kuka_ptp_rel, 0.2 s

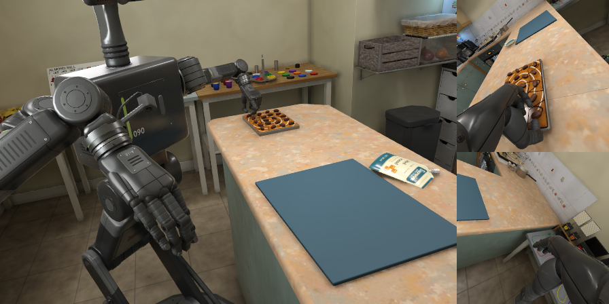R joints 66 64 -41 130 -113 97 -127, 399 -266 1133, 0 0 -100, 100 0 0, 96, tips 15 -12 123, 21 106 124, 4 106 125, -13 107 122, -28 104 102. L joints 111 139 -96 54 109 -99 -98, -103 693 936, -3 -9 -100, -95 31 0, 15, tips 18 -25 107, 17 -67 108, 6 -44 68, -10 -40 61, -21 -39 55. Torso joints 354. Base. Camera 781 -538 1458, -58 69 -42, 79 60 -10

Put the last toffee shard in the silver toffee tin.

L: PTP_REL {A1 -1.78, A2 0.50, A3 2.26, A4 2.01, A5 0.51, A6 -0.41, A7 2.68}
L: GRIP(18.5)
L: SET_thumb({thumb_x -1.0, thumb_y -1.1, thumb_z -0.7})
L: SET_middle({middle_x 0.0, middle_y 0.4, middle_z 1.5})
L: SET_ring({ring_x 0.1, ring_y -1.0, ring_z 0.5})
L: SET_little({little_x -1.1, little_y -0.4, little_z 2.5})
